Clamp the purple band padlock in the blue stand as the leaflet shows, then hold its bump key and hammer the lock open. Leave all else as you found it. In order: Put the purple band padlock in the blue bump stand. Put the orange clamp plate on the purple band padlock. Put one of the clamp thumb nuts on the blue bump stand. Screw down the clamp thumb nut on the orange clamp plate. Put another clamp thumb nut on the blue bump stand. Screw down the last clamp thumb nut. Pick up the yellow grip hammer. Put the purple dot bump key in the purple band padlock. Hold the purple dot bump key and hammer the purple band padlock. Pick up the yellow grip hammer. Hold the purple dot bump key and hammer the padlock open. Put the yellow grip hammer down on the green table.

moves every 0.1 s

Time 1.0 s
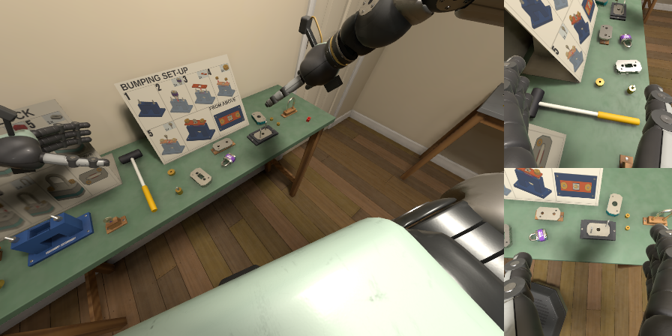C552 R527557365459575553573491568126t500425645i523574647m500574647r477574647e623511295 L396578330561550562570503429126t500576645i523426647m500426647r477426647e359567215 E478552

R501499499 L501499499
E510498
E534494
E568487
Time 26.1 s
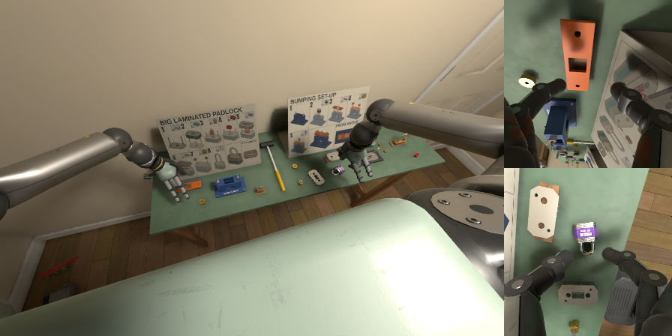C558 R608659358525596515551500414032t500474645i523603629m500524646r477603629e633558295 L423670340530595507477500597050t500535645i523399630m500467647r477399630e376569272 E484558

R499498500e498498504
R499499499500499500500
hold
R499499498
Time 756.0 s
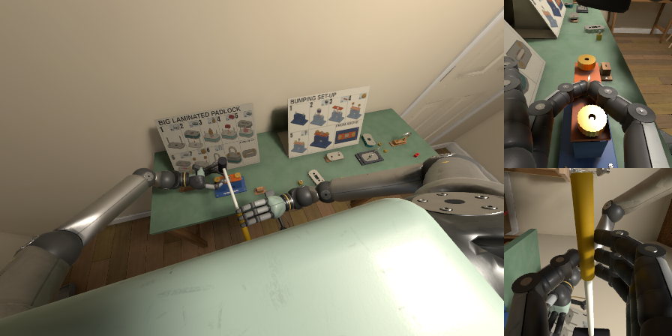C558 R494645289407495465508401492012t500483645i523514646m500513646r477512646e618590300 L472661337596524517516503401000t500508644i523417644m500495646r477417643e388605258 E484558

R519532505490500496500t500521490r500490497e497508497
R520449499517501505500i500491497r500484494e530459497
R519413495528501508500e542438492
R502458492514500504500i500487495r500490496e516474497
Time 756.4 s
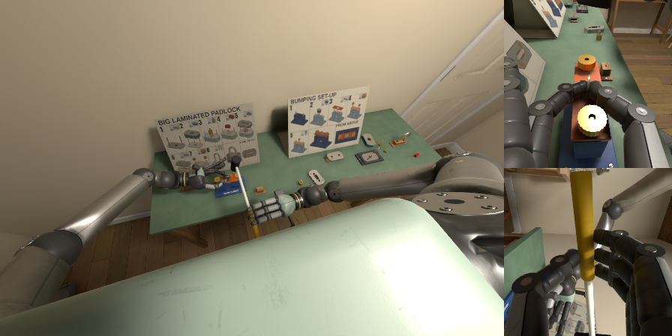C558 R503636290406496465511402482012t500483645i523513646m500513646r477512646e625580297 L472661337596524517516503401000t500508644i523417644m500495646r477417643e388605258 E484558

R483520492494499498500e484522507
R482532496489500497500e479530508
R491514499495500499500
hold
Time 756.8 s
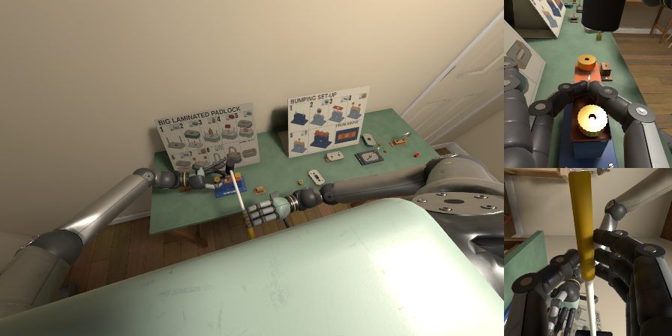C558 R498643288406495465508401491012t500483645i523513646m500513646r477512646e621586299 L472661337596523516516503401000t500508644i523417644m500495646r477417643e388605258 E484558

hold
hold
hold
R500475499508501497500 L499499499500501500500
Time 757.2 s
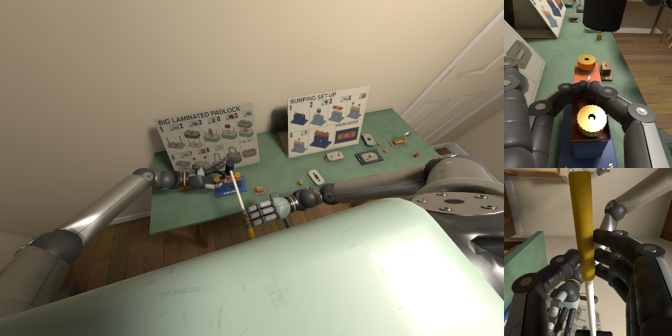C558 R498643288406495465508401490012t500483645i523513646m500513646r477512646e620586300 L471661337596524517516503401000t500508644i523417644m500495646r477417643e388605258 E484558

R499448498517501495500 L499499499500502500500
R486426497524501500500
R474424497525500505500
R480479495507499502500
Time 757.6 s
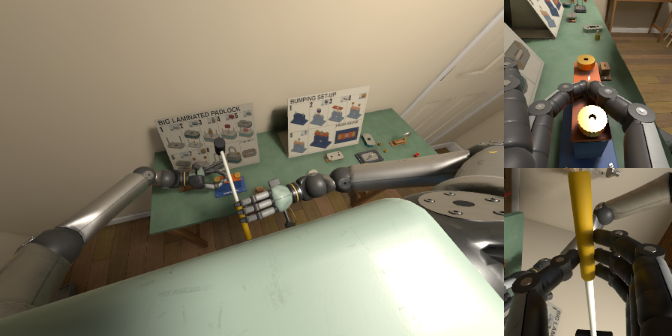C558 R492616288406506467507408461012t500483645i523513646m500513646r477513646e628572298 L471661338596524515515503401000t500508644i523417644m500494646r477417643e388604260 E484558

R495549495485500495500
R509588502472500491500e477539508
R516598510468500490500e472543507
R518593513470500490500e471542504
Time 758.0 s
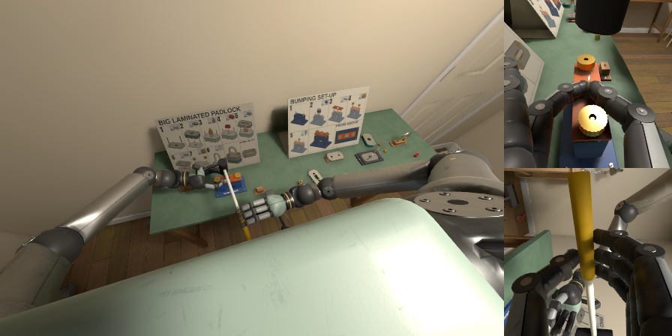C558 R495647290407505465497400494012t500483645i523513646m500513646r477513647e619587301 L472661337596524515515503401000t500508644i523417644m500495646r477417643e388604260 E484558

R521530506490500496500
R523448498517501504500i500494498r500480493
R522413493528501507500
R502457491514500504500t500522490i500489496r500489496
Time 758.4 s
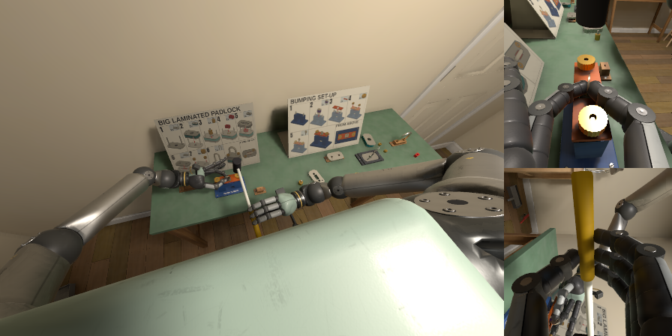C558 R504638290406507466499401484012t500483645i523514646m500513646r477512646e627576297 L472661337596524515515503401000t500508644i523417644m500495646r477417643e388604259 E484558

R481514493495499499500i500487495
R479529496490499498500
R490513499496500499500
hold
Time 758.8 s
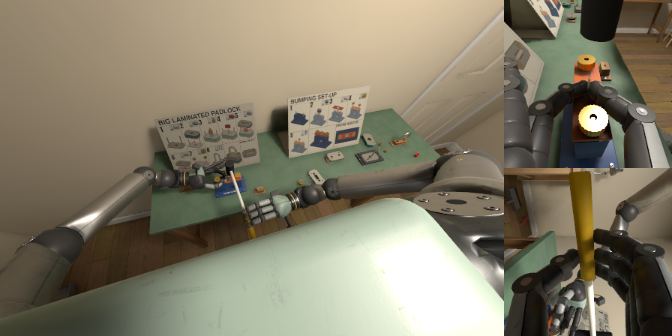C558 R499643289407506465497400491012t500483645i523513646m500513646r477512647e623583299 L472661337596523515515503401000t500508644i523417644m500495646r477417643e389604259 E484558

hold
hold
R499499499
R498488499504500501500
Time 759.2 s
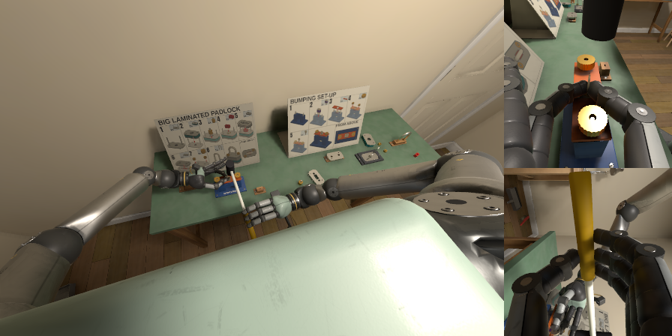C558 R499643289407506465497400490012t500483645i523513646m500513646r477512647e623582299 L471661337596524515515503401000t500508644i523417644m500495646r477417643e388604260 E484558

R496465497512500503500 L499499499500501500500
R489439497521500506500 L499499499500502500500
R476416498528500509500e510470502
R474439496521500507500
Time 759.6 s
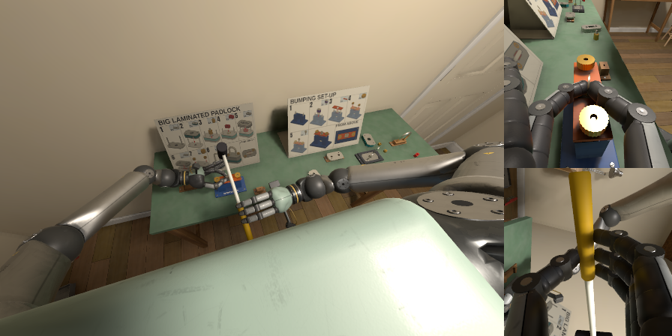C558 R493619289406508467505407464012t500483645i523513646m500513646r477512647e627572299 L471661338596524513513503401000t500508644i523417644m500495646r477417643e388604261 E484558

R486507493498500500500
R502568497478500493500i500489496r500487495
R514594506469500490500
R519602512467500489500e472543506
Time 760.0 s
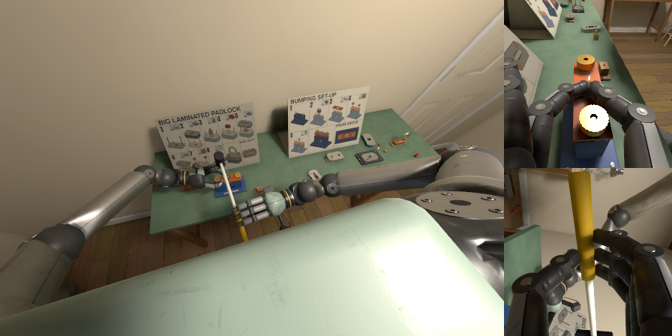C558 R492638289406507465499401484012t500483645i523513646m500513646r477513647e622583301 L472661338596524513513503401000t500508644i523417644m500495646r477417643e389604261 E484558

R521572510477500492500
R522487502505500501500
R525421496526501507500i500494497r500482492 L499499498
R512434492521500506500i500490496r500487494
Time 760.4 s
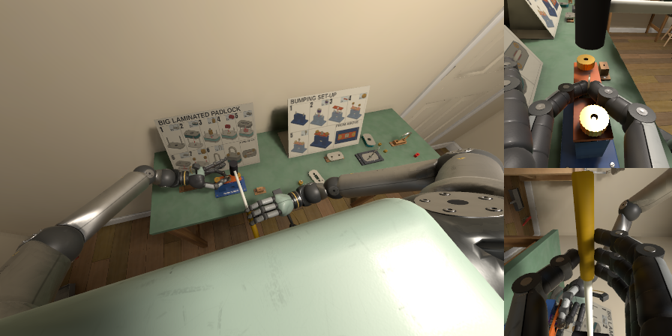C558 R503639291406507466498401486012t500483645i523514647m500513646r477512646e626577298 L472661337596524513513503401000t500508644i523417644m500495646r477417643e389604261 E484558

R488499492500500500500i500487494r500490496
R478533496489500497500
R486521498
R496504498
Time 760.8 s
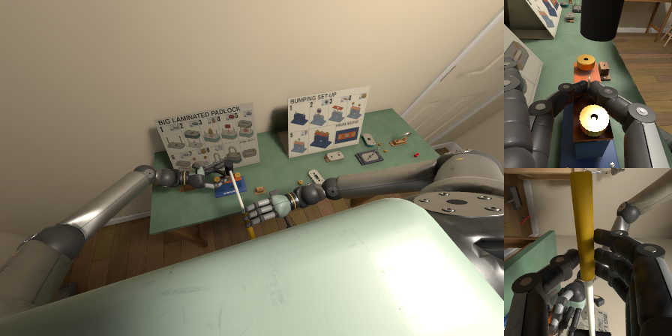C558 R498643289407507465497401490012t500483645i523513646m500513646r477512647e623582299 L472661337596523513513502401000t500508644i523417644m500495646r477417643e389604261 E484558

hold
R500499498500500500500
hold
hold
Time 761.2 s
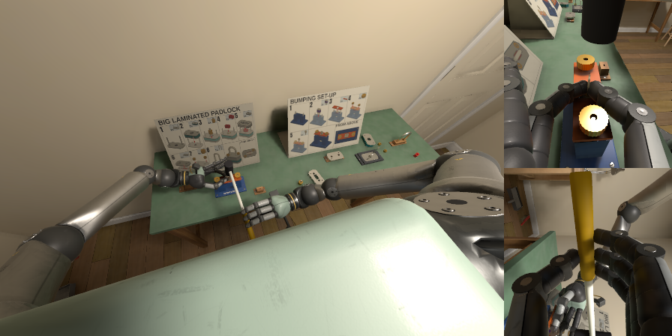C558 R498643289407507465497401490012t500483645i523513646m500513646r477512647e622583300 L471661338596524513513503401000t500508644i523417644m500495646r477417643e389604261 E484558

R500476498510500502500 L499499499500501500500
R498449497519500504500 L499499499500502500500
R485427497525501507500e514468498
R474425496525500508500
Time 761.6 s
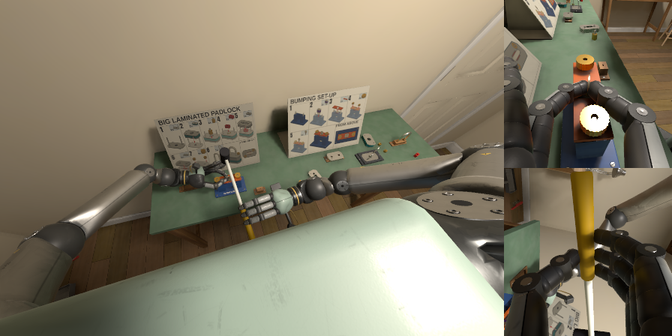C558 R495624289406509468502405468012t500483645i523514646m500513646r477512647e627573298 L471661338596524512512503401000t500508644i523417644m500495646r477417643e389603263 E484558

R481479495508500502500
R496548495485500495500
R509586502472500491500i500490496r500487494
R516597510468500490500e473541508
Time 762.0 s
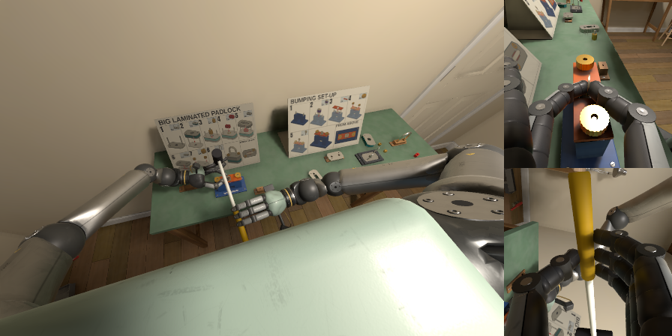C558 R492634288406509466498402479012t500483645i523513646m500513646r477513647e623581301 L472661338596524512511503401000t500508644i523417644m500495646r477417643e389603263 E484558

R518596513469500489500
R520531506490500496500
R522449498517501505500i500494498r500481493
R522414493528501508500
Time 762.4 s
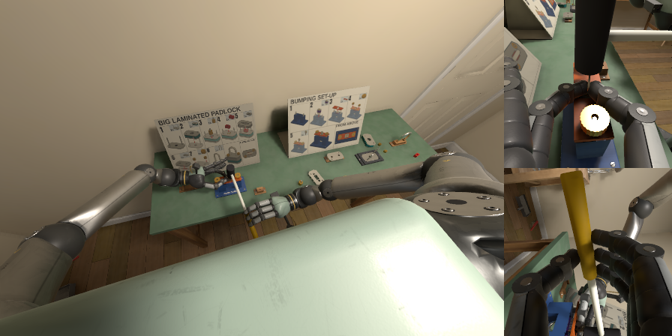C558 R501647291407508465494400493012t500483645i523513646m500513646r477512646e623583299 L472662337597523512511502401000t500508644i523417644m500495646r477417643e389603262 E484558

R503456491514500504500i500488496r500489496
R481517493494500498500
R479530497490500497500
R490514499
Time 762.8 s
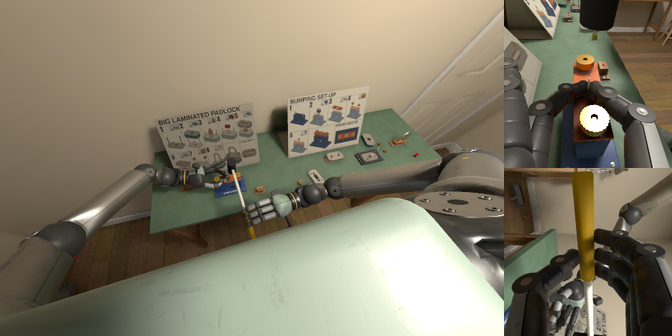C558 R498643289407509466495401488012t500483645i523514646m500513646r477512646e623582299 L472662338596524512511502401000t500508644i523417644m500495646r477417643e389603263 E484558

hold
hold
R500499498
hold
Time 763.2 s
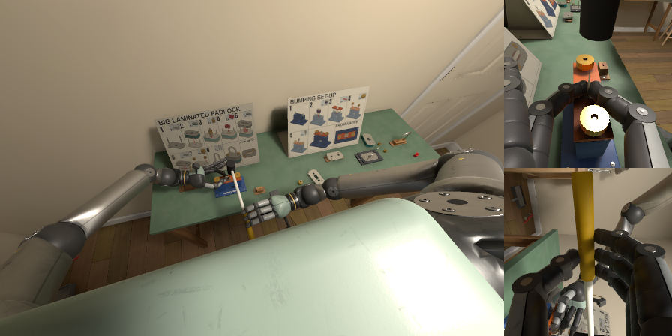C558 R498643289406509466495401489012t500483645i523514646m500513646r477512646e623582300 L471662338596524512512503401000t500508644i523417644m500495646r477417643e389603263 E484558

L499499499500502500500
L500499499500506500500
L499499500500507500500
hold
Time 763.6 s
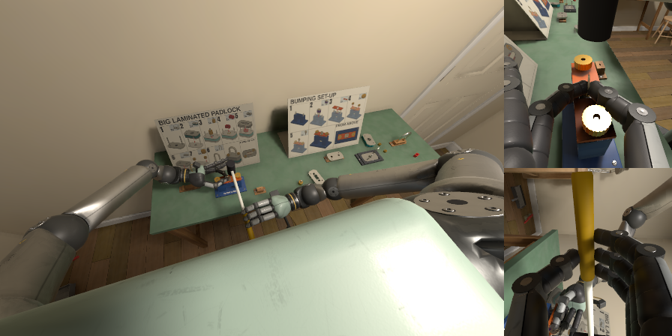C558 R498643289406509466494401489012t500483645i523514646m500513646r477512646e623582300 L472662338597524506505502400000t500508644i523417644m500495646r477417643e391601268 E484558

hold
hold
hold
L499500497500492500500
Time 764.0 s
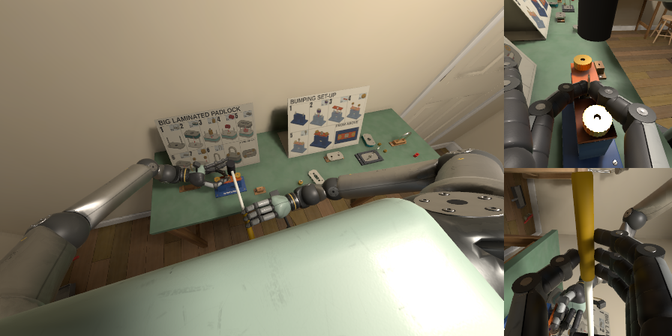C558 R498643289406509466494401489012t500483645i523514646m500513646r477512646e623582300 L472662338597524505505503400000t500508644i523417644m500495646r477417643e391601268 E484558

L500500495500484500500
L499500494500480500500
L499499494500480500500
L499499496500487500500
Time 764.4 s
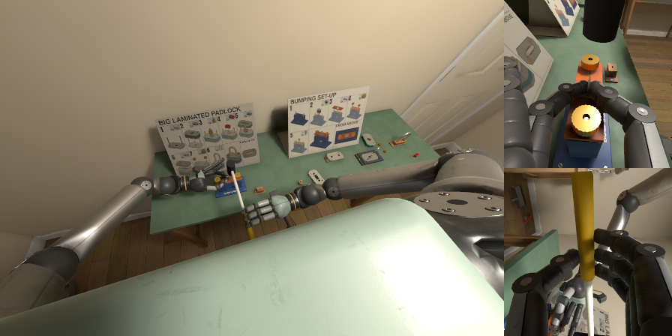C558 R498643289407509466494401489012t500483645i523514646m500513646r477512646e623582300 L472662337592524530531503405000t500508643i523417644m500495646r477417643e387609248 E484558

hold
hold
hold
R499475498509498503500 L499500500500510500500
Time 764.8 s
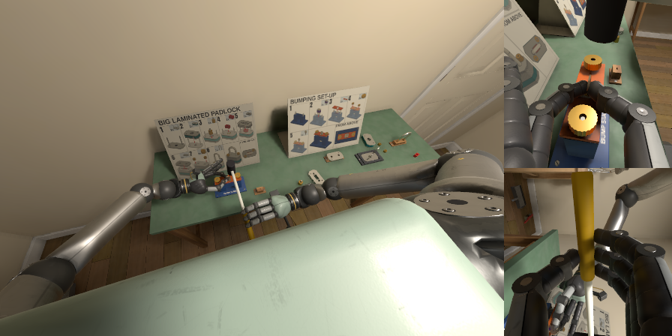C558 R498643289407509466494401489012t500483645i523514646m500513646r477512646e623582300 L472662337591524534535503406000t500508643i523417644m500495646r477417643e387610244 E484558

R497450497518496505500e512472501 L499500501500518500500
R483442496520497506500 L498499501500514500500
R469450493517499506500 Lt500481490i500494496m500532479
R477488492504500501500
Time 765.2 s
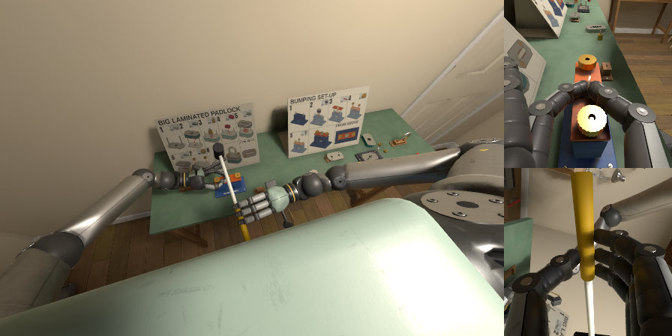C558 R491622287407511465503407464012t500483645i523514646m500513646r477512646e625574301 L471661337596524517517503402000t500508643i523417644m500495646r477417643e388606257 E484558

R493529495491500497500
R511567505479500493500
R522589513471500490500e478534505
R527579513474500491500e480529504
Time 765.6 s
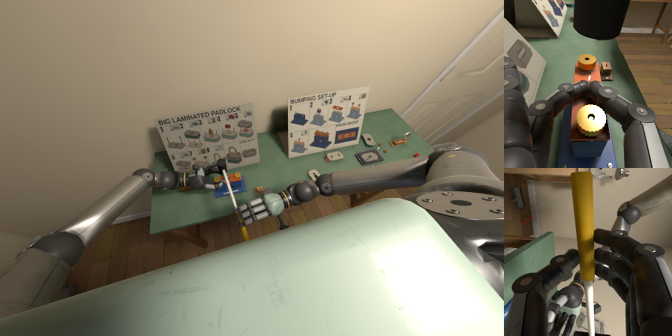C558 R494647290408509462493401491012t500483645i523513646m500513646r477512647e618586303 L472661337595524518517503402000t500508644i523416643m500495646r477417643e388606257 E484558

R528505506499500499500
R529432499523501507500i500492497r500484494
R512416492527501509500
R469452484516500505500i500486494r500490496
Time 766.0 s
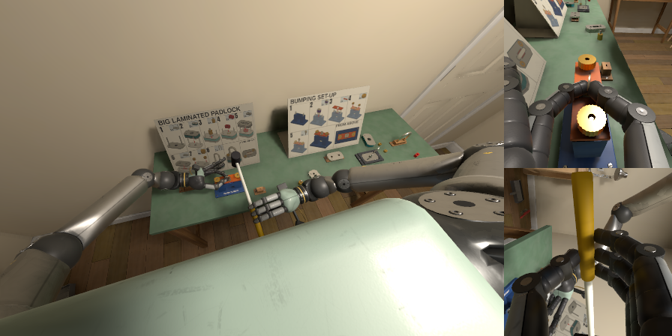C558 R504632291407510464499403475012t500483645i523514647m500513646r477512646e628572297 L471661337595524518518503402000t500508644i523416643m500495646r477417643e388606257 E484558

R449501486500499500500
R474552501482499495500e467542521
R509588513471500490500i500489496r500488495e470540510
R528561511481500493500e488519500
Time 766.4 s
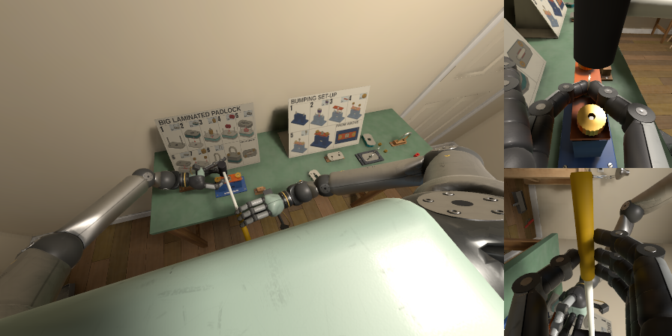C558 R495650290408509461492400495012t500483645i523513646m500513646r477512647e618587304 L472661337596524517517503402000t500508644i523416643m500495646r477417643e389606257 E484558

R531481502507500502500e522474490
R531419497526501508500i500493497r500483493e546436478
R500423490525501508500i500488495r500489495
R455466482
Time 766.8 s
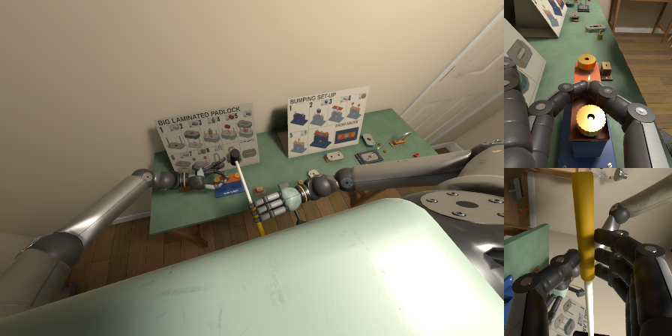C558 R503631290407511464499404473012t500483645i523514646m500513646r477512646e628571298 L471662338595524518518503402000t500508644i523416643m500494646r477417643e388606258 E484558

R452518491494499499500
R487565506478500494500
R518592514471500490500
R529539508488500496500
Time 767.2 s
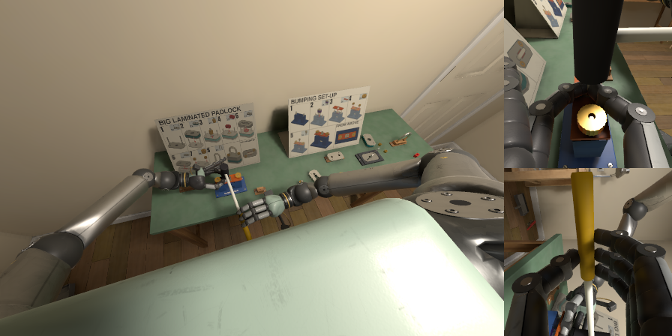C558 R496652291408509461492400498012t500483645i523512646m500513646r477514647e617588303 L472661337596524517517503402000t500508644i523416643m500495646r477417643e389606257 E484558

R531456501514501504500t500521490i500490497r500486495
R526412496528501508500i500493498r500483494
R487434487522500507500i500487495r500490496e517468495
R448481483507499503500e479519522
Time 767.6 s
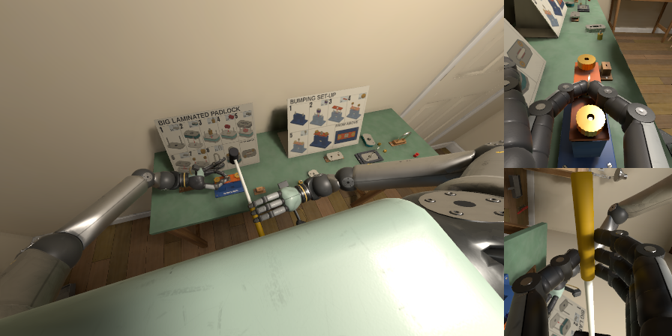C558 R501630290407511465499404472012t500483645i523514647m500513646r477512646e628572298 L471661338595524518518503402000t500507644i523416643m500494646r477417643e387606258 E484558

R461534495489499497500
R499577510475500491500
R523584513473500491500
R530514505496500499500
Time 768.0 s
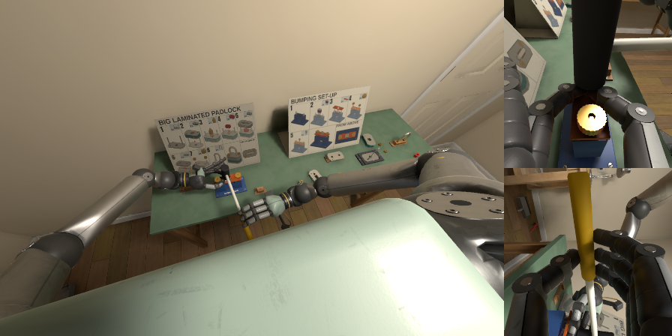C558 R496653291408508461491400499012t500483645i523511645m500513646r477515647e617588303 L472661337596524518517503402000t500508644i523416643m500495646r477417643e389606257 E484558

R531438499520501506500i500492497r500484494
R521421495525501508500 L499499498500502500500
R494478492507500502500i500486494r500490496e504490500 L500500500500508500500
R474531493490499497500e476531519 L500500501500511500500
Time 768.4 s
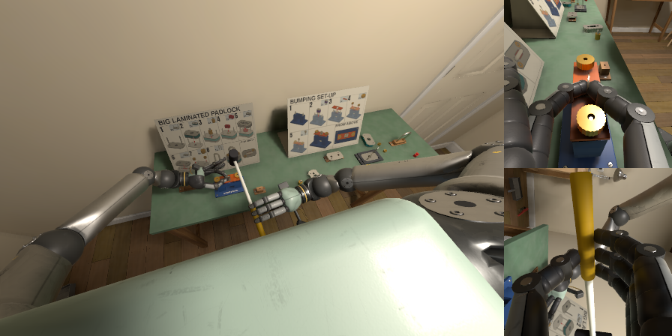C558 R503635291407511464497402478012t500483645i523513646m500513646r477513647e627573300 L471661338596524513513503401000t500507644i523416643m500494646r477417643e389604263 E484558

R478531497490499497500i500488495r500488495e477529516 L499499502499508500500
R492510499497500499500 L499499500
R500500497
L499499498501500500500
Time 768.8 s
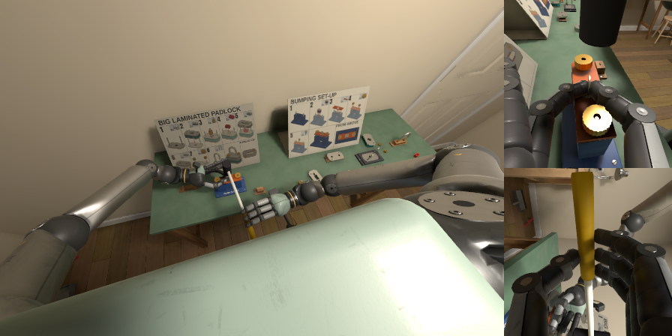C558 R498643289408510462495401487012t500483645i523514646m500513646r477512646e622581302 L472661338597524507507502400000t500509644i523416643m500495646r477417643e391602266 E484558

hold
hold
hold
R498475497509503501500 L501500496500489500500e489513468
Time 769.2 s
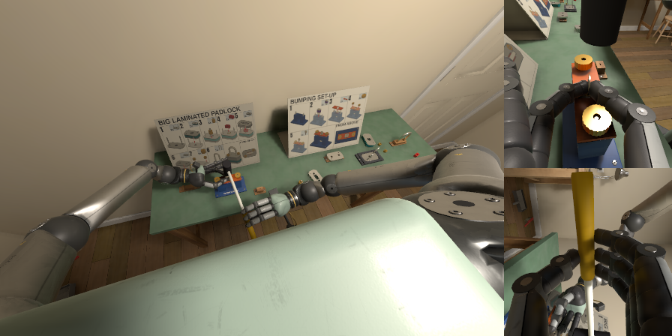C558 R498643289408510462495401487012t500483645i523514646m500513646r477512646e622581302 L472661338597524507507503400000t500509644i523416643m500495646r477417643e391602266 E484558

R495452495518505503500 L500500494500478500500e484524440
R485442493521504505500 L499499494500482500500
R477450493517501505500
R484487497504500502500
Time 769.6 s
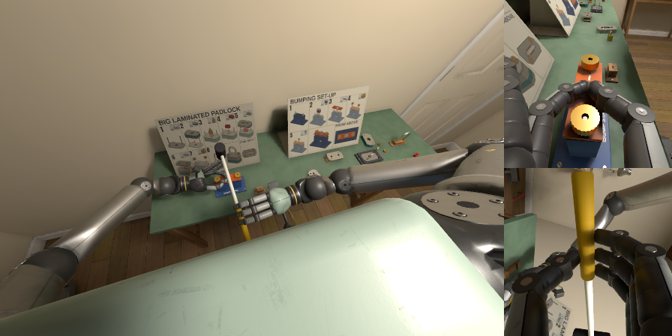C558 R492622288406513470499407463012t500483645i523514646m500513646r477512646e627572300 L471661338593524528528503404000t500508644i523416643m500495646r477417643e387609250 E484558

R496531500490500497500
R508569505478500493500 L500499499500504500500
R515592510470500490500e474538510 L499499499500507500500
R519574510476500492500 L500499500500508500500
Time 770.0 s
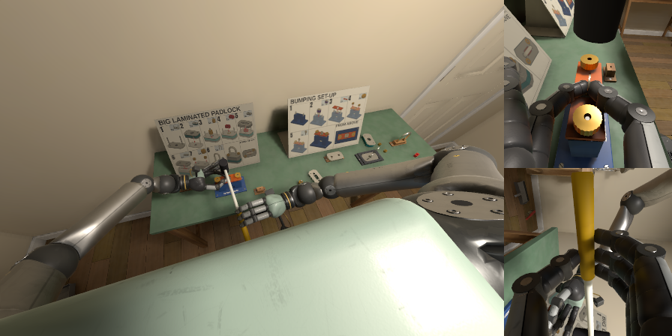C558 R494647290407513466490401491012t500483645i523514646m500513646r477512646e620584303 L472661337594524523523502403000t500508644i523416643m500495646r477417643e387607253 E484558

R520497503501500500500 L499499500500509500500
R521424497525501507500i500492497m500488495r500484494 L499499499500509500500
R505419490527500508500 L500499498500501500500
R474457485i500487495r500490496 L501500496500489500500
